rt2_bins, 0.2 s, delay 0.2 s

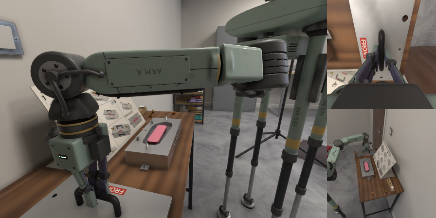R 863 126 853, 0 0 -100, 67 74 0, 13. Base. Camera 826 409 1109, -40 -87 -29, -90 43 -4

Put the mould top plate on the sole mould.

0 111 139 152 128 128 126 255 128 128 128
